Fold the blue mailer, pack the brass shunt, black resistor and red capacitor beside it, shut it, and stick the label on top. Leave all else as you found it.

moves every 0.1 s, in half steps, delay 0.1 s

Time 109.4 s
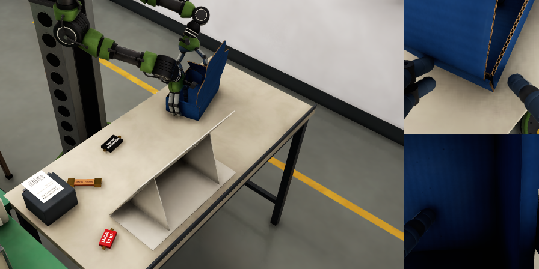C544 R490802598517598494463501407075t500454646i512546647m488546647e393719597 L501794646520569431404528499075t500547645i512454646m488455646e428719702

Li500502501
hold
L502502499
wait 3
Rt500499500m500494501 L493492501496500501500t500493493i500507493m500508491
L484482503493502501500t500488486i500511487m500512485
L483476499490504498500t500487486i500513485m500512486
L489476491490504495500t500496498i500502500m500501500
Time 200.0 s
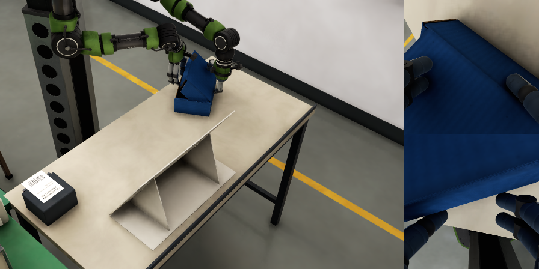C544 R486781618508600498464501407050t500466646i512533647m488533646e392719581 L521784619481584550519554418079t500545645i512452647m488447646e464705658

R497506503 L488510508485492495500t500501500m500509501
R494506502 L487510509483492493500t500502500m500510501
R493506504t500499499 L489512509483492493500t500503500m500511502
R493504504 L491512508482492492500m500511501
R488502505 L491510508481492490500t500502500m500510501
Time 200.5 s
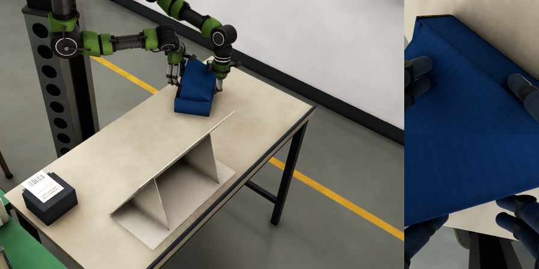C544 R485783618508600498464501407049t500467645i512533647m488533646e391718580 L520785619481590540526544414079t500548646i512452647m488450647e459709664

R483498504 L491512508478494490500t500502500m500510501
R471490506t500498500 L489514509474496488500
R457484508 L492514509471498485500
R448476510t500500501 L494510508475500487500t500501500
R448472510 L495506507481500490500m500504500
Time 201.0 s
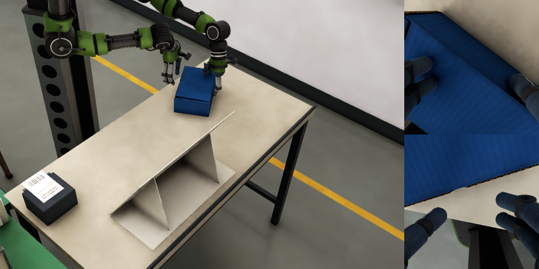C544 R478780619509600498463502407050t500465645i512533647m488533646e385717578 L519788621488596523532526409078t500550646i512452647m488456647e451714673

R464478507t500501500 L495504504489500494500m500502500
R483488504 Lm500502500
Lt500499500m500501500
Lm500500501
Lm500500501
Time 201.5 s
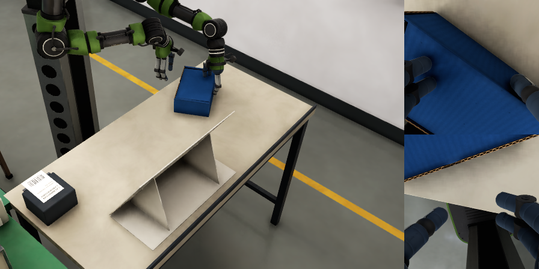C544 R474778620509600498463502407049t500466645i512533647m488533646e382717576 L519788620490598520533522408079t500549646i512451646m488455647e449715674

R496500495497498500500t500504500i500496500m500496500 L498504504m500499501
R480500470489490496500t500505500i500495500m500495500 L500492503m500499500
R463504442478482493500t500505500i500495500m500495500 L503476503m500498500
R451504421470478489500t500505500i500495500m500495500 L507450502m500498500
R447506414468476488500t500505500i500495500m500495500 L507426502m500498500
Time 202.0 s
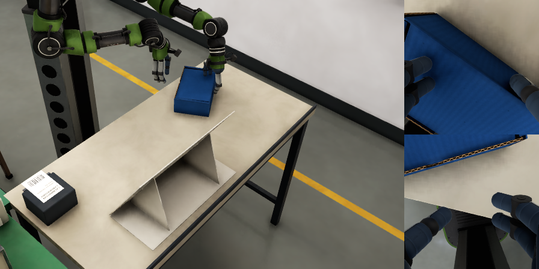C544 R469778612513599489471493404038t500472645i512527647m488527646e375715574 L520784621490598519533521408079t500549646i512452647m488454647e449715675

R446504412467476489500t500503500i500498500m500498500 L505412512497502500500
R446506412467476489500t500512497i500491498m500491498 L504410526496504498500
R448506413465476488500t500504499i500496499m500497499 L507432554493508498500
R448506413465476488500t500511497i500491498m500491498 L514458580492510497500
R447506414465474488500t500495502i500502501m500503501 L519480605489512496500
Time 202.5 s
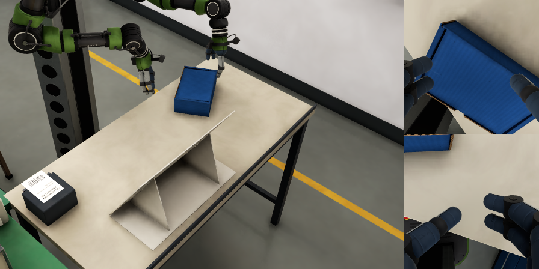C544 R458779591526591468487471405021t500482644i512519645m488520645e359708573 L522768628493599515529517406080t500549646i512452647m488453647e446716679

R447506414465476488500t500494502 L520492618486514496500
R447506411465476488500 L521498625485514495500
R449506417467478489500m500502501 L521500625485514495500
R463504442478484493500 L521500625485514495500
Ri500501500 L521498625485514495500
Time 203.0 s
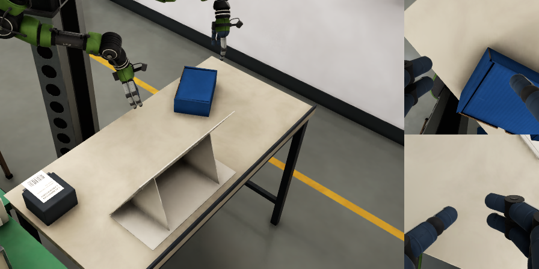C544 R448781573540579454500450414029t500476646i512522647m488523647e344700582 L527767655497600504519504402080t500549646i512452647m488453647e441718687

L522498624486514496500
L521500616488514495500
L514500580492510497500
L506500540
hold
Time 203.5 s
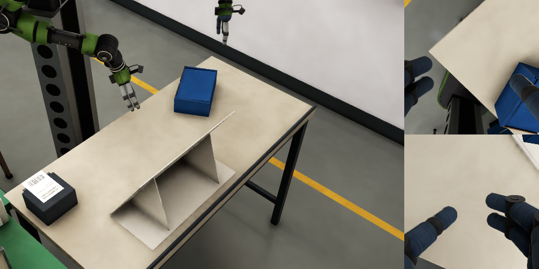C544 R447781572541578453501448414030t500476646i512523647m488523647e343699583 L531767676500600495511495401080t500549646i512452647m488453647e443718691

hold
hold
hold
hold
B497499495
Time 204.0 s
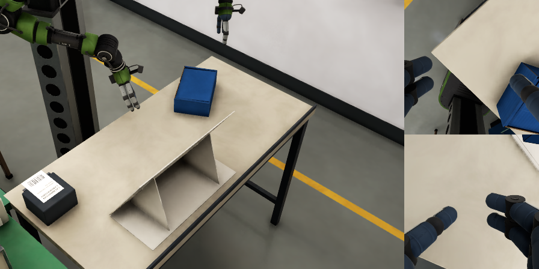C544 R447781572541578453501448414030t500476646i512523647m488523647e343699583 L531767676500600495511495401080t500549646i512452647m488453647e443717691

B487498482
B473497464
B462496450
B456496442
B456496441
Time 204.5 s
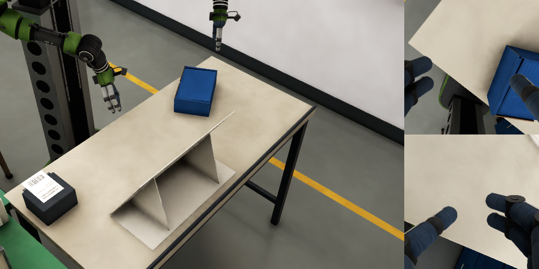C544 R422781567533579448489448415030t500476646i512523647m488523647e320699593 L520767658500600495496495400080t500549646i512452647m488453647e434718686

B461496448
B471497462
B485498480
hold
hold
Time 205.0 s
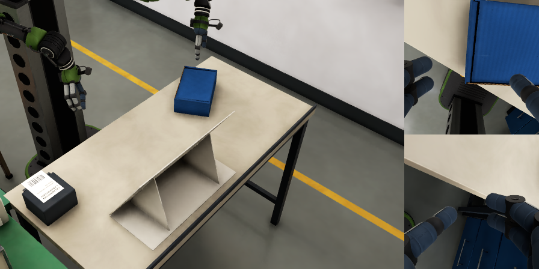C544 R399780567528578444478448417030t500476646i512523647m488523647e302699604 L507767645500600495485495401080t500549646i512452647m488453647e427717683

hold
hold
hold
hold
hold
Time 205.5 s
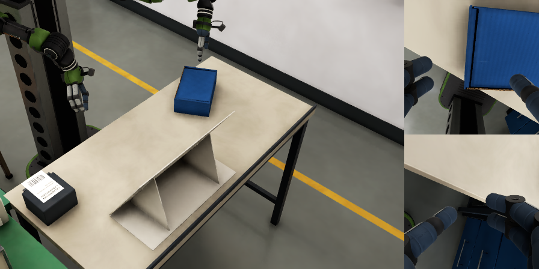C544 R400781566527578444479448417030t500476646i512523647m488523647e302699604 L508767645499600495485495401080t500549646i512452647m488453647e427718683

hold
hold
hold
hold
hold
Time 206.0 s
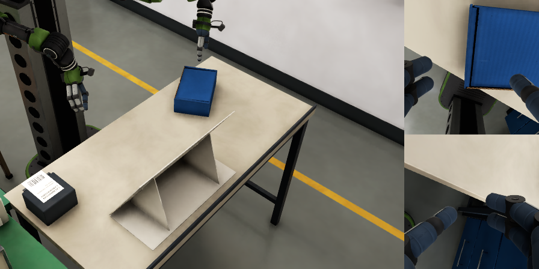C544 R400781566527579444479448417030t500476646i512523647m488523647e302699604 L508767645499600495485495401080t500549646i512452647m488453647e427717683

R533506471501494510500 Lt500496500i500505500m500505500
R570514440501488520500 Lt500489500i500512500m500512500
R598518415504484526500 Lt500489500i500512500
R603518408504482529500 Lt500489500i500512500m500512500
R595516402502480527500 Lt500488500i500512500m500512500
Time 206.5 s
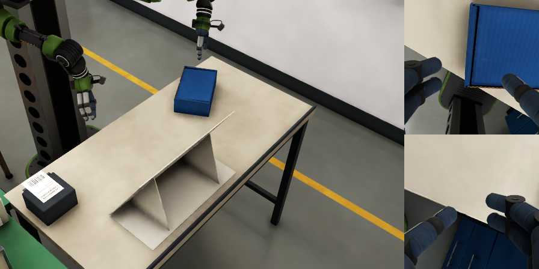C544 R414784554521582447493448415030t500476646i512523647m488523647e325711605 L508767645499600495485495401056t500538646i512464647m488464647e427717683

R579512395501476526500 Lt500488500i500512500m500512500
R540502387499472517500 Lt500487500i500512500m500513500
R499492382494470508500 Lt500496499i500502499m500503499
R455484386490468498500 Lt500487496i500509498m500510497
R426478395489468491500 Lt500497500i500502500m500502500
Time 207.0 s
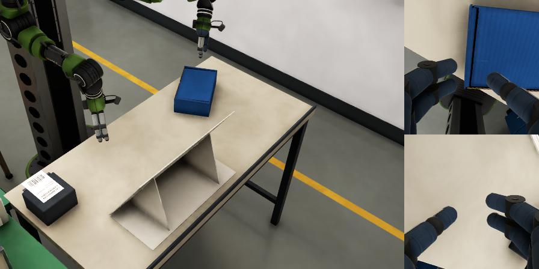C544 R422784529523584450517446417030t500476646i512523647m488523647e347718599 L508767645499600495485495401027t500522645i512477646m488479646e427718683

R405472408490470485500 Lt500489497i500508498m500509498
R393470418487472482500 Lt500501502i500501501m500500501
R385472425487474479500 Lt500496499i500504499m500504499
R380474429485476479500 Lt500487495i500511497m500510497
R380476432482476479500 Lt500503501i500500501m500499501
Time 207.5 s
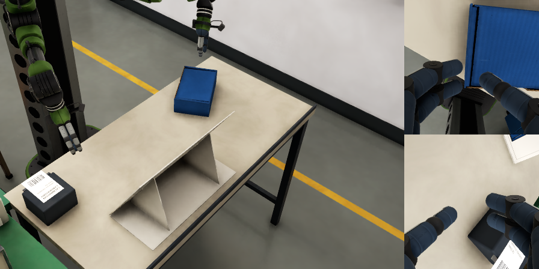C544 R399778510545575452526437427030t500476646i512523647m488523647e353717606 L508767645499600495485495401009t500512643i512486645m488486645e427717683

R380480434478476477500
R384486439473476475500
R391496447468478475500 Li500497501m500497501
R405506460462484477500
R422516474459488480500
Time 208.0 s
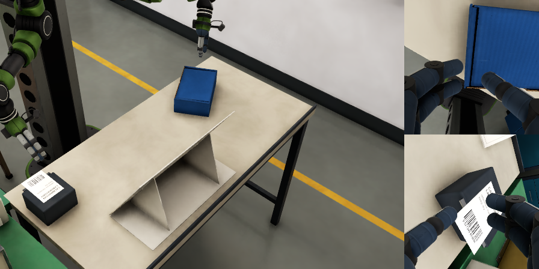C544 R376776497567553448523419446030t500476646i512523647m488523647e361718600 L508767645499600495485495401020t500519645i512482647m488483647e427717683

R443526489459492483500
R459532498457494484500
R470536505457496484500
R476538505456498483500
R484540500457498484500
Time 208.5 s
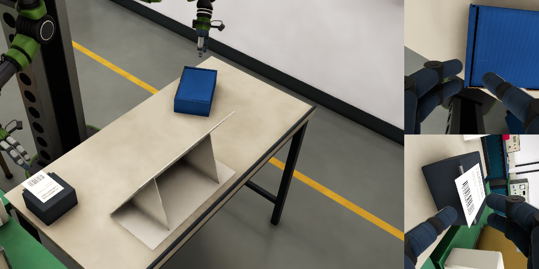C544 R367782495575525439513404477030t500476646i512523647m488523647e362719597 L508767645499600495485495401020t500519645i512482647m488482647e427717683

R490538495461498486500
R496526495475498492500
R497512497489500496500
hold
hold
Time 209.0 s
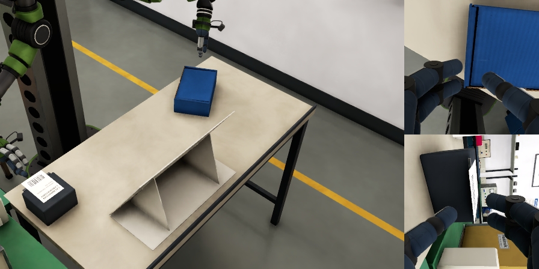C544 R365787494577509437507400494030t500476646i512523647m488523647e360719592 L508767645499600496485495401020t500519645i512482647m488482647e427717683

hold
hold
R515500487
R532502473
R541502468
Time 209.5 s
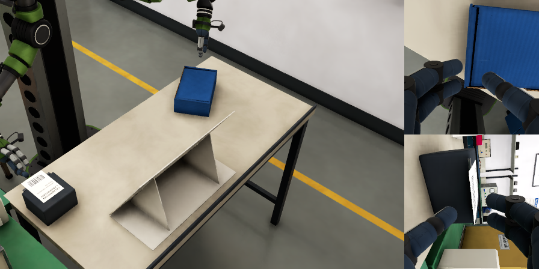C544 R368787492577509437507400494030t500476646i512523647m488523647e360719592 L508767645499600495485495401020t500519645i512482647m488482647e427717683

R536502471
R527502479
R518500484
hold
R503498497
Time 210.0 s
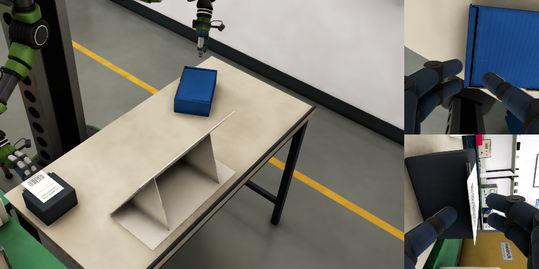C544 R374788487577509437507400494030t500476646i512523647m488523647e359719590 L508767645499600496485495401020t500519645i512482647m488482647e427717683

hold
hold
Rt500505500i500496500m500495500
Ri500495500
Rt500505500i500495500m500494500
Rt500505500i500495500m500494500
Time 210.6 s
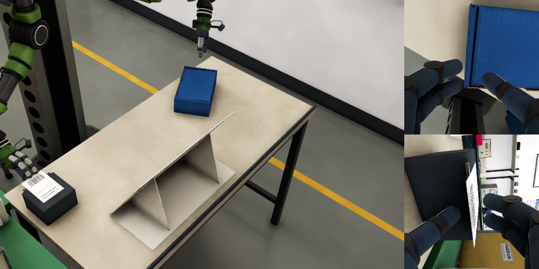C544 R374788487577509437507400494021t500481646i512519647m488519647e359719590 L508767645499600496485495401020t500519645i512482647m488482647e427717683

Rt500505500i500495500m500494500
Rt500505500i500495500m500494500
Rt500505500i500495500m500494500
Rt500505500i500495500m500494500
Rt500505500i500495500m500494500
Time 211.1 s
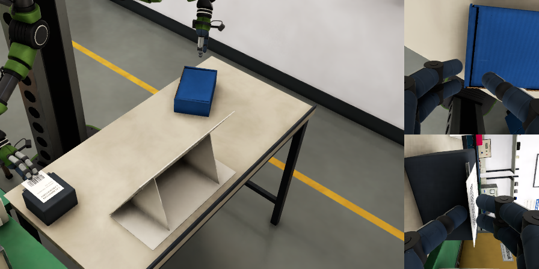C544 R374788487577509437507400494005t500488646i512512647m488510647e359719590 L508767645499600496485495401020t500519645i512482647m488482647e427717683

Rt500505500i500495500m500494500
Rt500505500i500495500
Rt500502499i500499499
Rt500502498i500499499m500497498
R500496500
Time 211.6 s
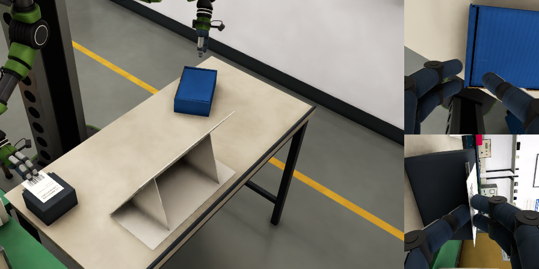C544 R374787487577509437507400494000t500491646i512508646m488507648e359719590 L508767645499600495485495401020t500519645i512482647m488482647e427717683

R498490501
R498484501503500503500
R497478503507500508500
R494466505
R491454508
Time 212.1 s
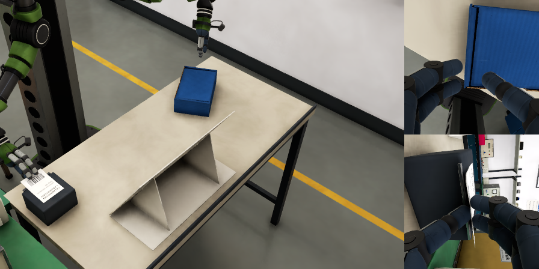C544 R374784488577513437510401491000t500492645i512508646m488506647e360719593 L508767645499600496485495401020t500519645i512482647m488482647e427717683

R487440509497500497500
R486432512493500492500t500502500
R488448510493500492500
hold
R497492503
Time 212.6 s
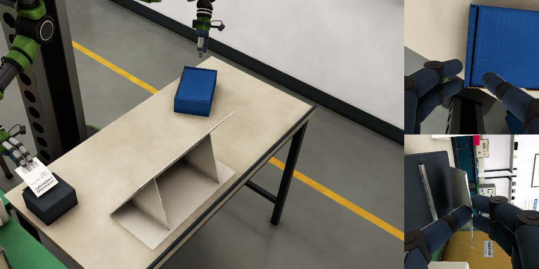C544 R372773489577509437507400494000t500492645i512508646m488506647e362719597 L508767645499600495485495401020t500519645i512482647m488482647e427717683

hold
hold
hold
hold
R535492510500498503500
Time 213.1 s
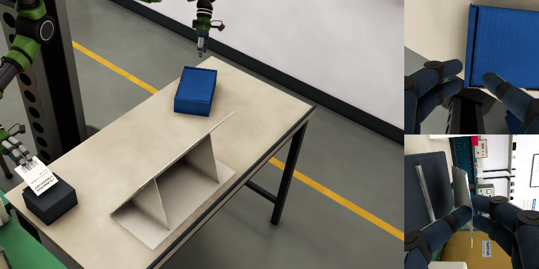C544 R372773489577509437507400494000t500492645i512508646m488506647e362719597 L508767645499600496485495401020t500519645i512482647m488482647e427717683

R571488518502496506500
R604494526503494510500
R619504527506492513500
R626514526506492513500
R626518524506492513500
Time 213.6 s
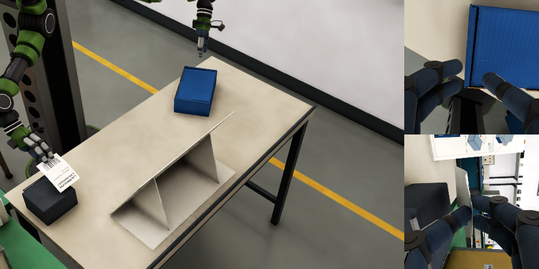C544 R393773494579517441515401491000t500492645i512508647m488506647e360717606 L508767645499600495485495401020t500519645i512482647m488482647e427717683

R625518529505492512500
R625516535505490512500
R624512546503490510500
R619506556504490507500
R614500565502488506500
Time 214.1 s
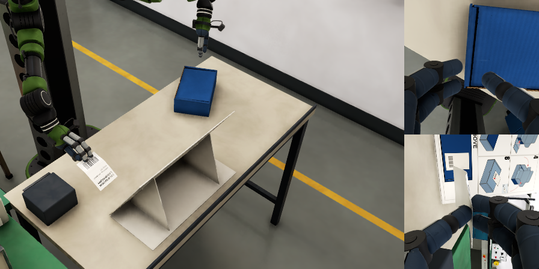C544 R422776502580526446524403489000t500492645i512508647m488506647e352717606 L508767645499600496485495401020t500519645i512482647m488482647e427717683

R609496575502488506500
R605492581501488504500
R600490588500488503500
R592486592500488503500
R586484597498488501500
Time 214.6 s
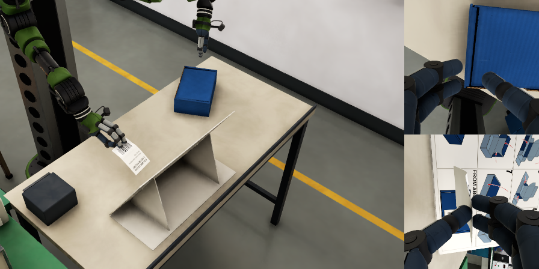C544 R445775520584529453528405491000t500492645i512508647m488506647e344717602 L508767645499600496485495401020t500519645i512482647m488482647e427718683

R583480600500488500500
R580478605499488498500
R579476607499486498500
R576478606499486498500
R574478608497488497500
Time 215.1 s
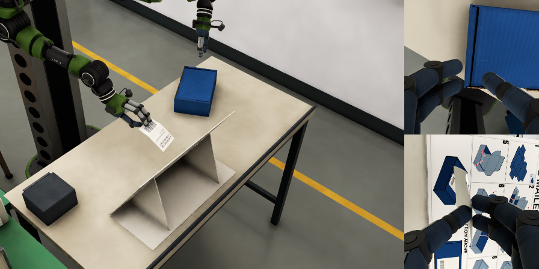C544 R464771543587529461529404495000t500492645i512508647m488506647e342717595 L508767645499600495485495401020t500519645i512482647m488482647e427718683

R571478610497488497500
R568480613499486496500
R565480613502486496500
R561484617502486496500
R558486619502486496500
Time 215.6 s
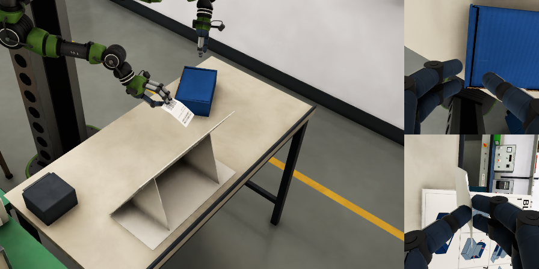C544 R479766568591526468527404498000t500492645i512508647m488506647e348718589 L508767645499600495485495401020t500519645i512482647m488482647e427718683

R552490622500486494500
R546492624502486493500
R540496626503486492500
R533502627505486490500 L499498493
R528514624505486490500 L504500462
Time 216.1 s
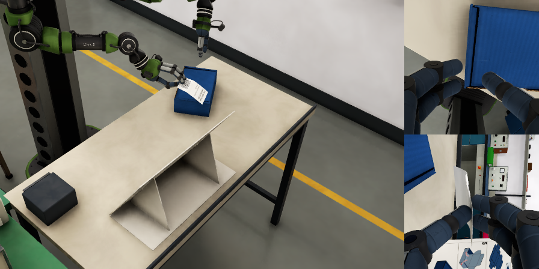C544 R490765596595521478522402499000t500492645i512508647m488506647e358719589 L508767645499600495485495401020t500519645i512482647m488482647e427717683

R524526614505488490500 L513504426
R518544588503490495500 L517506401
R513556560503492497500 L519506394
R503552531503494510500 L516508396
R496540514505498522500 L513514405
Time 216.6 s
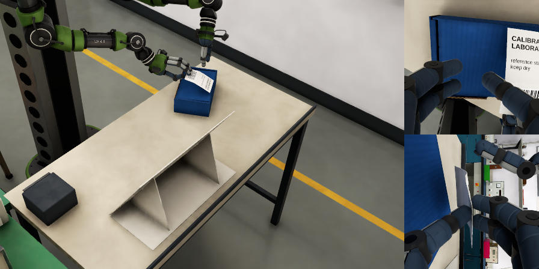C544 R494775614597519485519402497000t500492645i512508647m488506647e367719592 L512769625499600496485496401020t500519645i512482647m488482647e435715677

R493526504505500530500 L505534420
R493520501506500532500 L498548433
R494510500504498523500 L495540457
L496520480
hold
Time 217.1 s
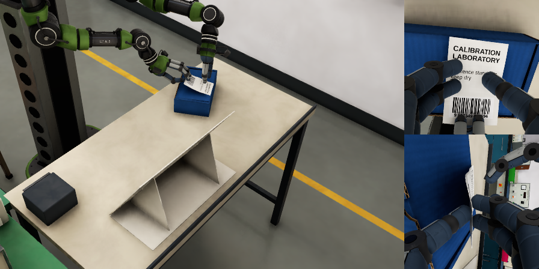C544 R493779615592537486537407494000t500492645i512508647m488506647e370718593 L513776612499600496485496401020t500519645i512482647m488482647e439713671

hold
hold
hold
hold
hold
hold
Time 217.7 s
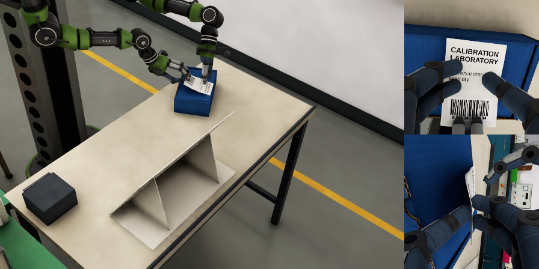C544 R493779615592537486537407494000t500492645i512508647m488506647e370718593 L513777612499600495485495401020t500519645i512482647m488482647e439713672

R497498500
hold
hold
R494500502500498500500 L499512498504500499500
R493500504500496500500 L500524497509500498500
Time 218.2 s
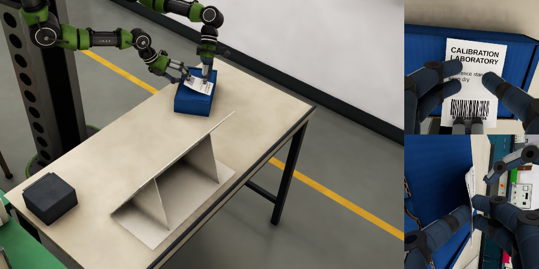C544 R493779615592537486537407495000t500492645i512508647m488506647e370718593 L513777612499600496485496401020t500519645i512482647m488482647e439713671

R493498504500496500500 L500532497511500498500
L499532498510500497500
R498498501 L497530500509500498500
L497526500506500498500
R501498502 L497524500504500499500
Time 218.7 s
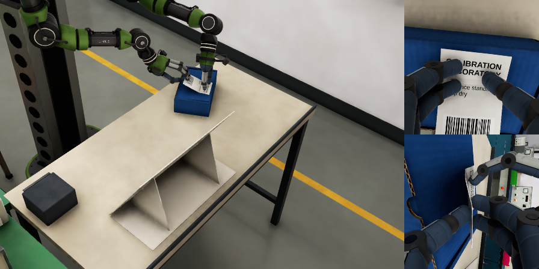C544 R493779615592538488537407495000t500492645i512508647m488506647e370718593 L513784612501600503485503401020t500519645i512482647m488482647e441712669

L497520500
R500500500 L496520501
Lt500501501
Ri500497499m500499500
Rt500503499i500499500m500498500 Lt500502502i500502500
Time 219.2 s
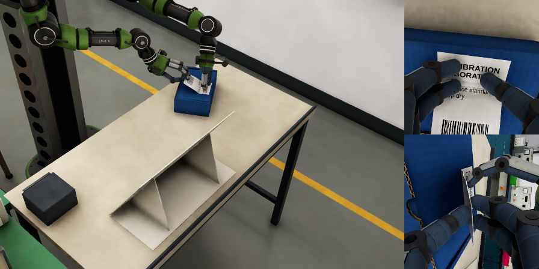C544 R493779616592537488537407495000t500491646i512507646m488506647e370718593 L513785611502600503485504401019t500517644i512481647m488482647e441712669

Lt500503502
Rt500502499m500498499
Rt500501500m500499500 Lt500504502i500503500
Rt500499500i500501500m500501500 Lt500504503
Rt500497500i500502500m500503500 Lt500505503
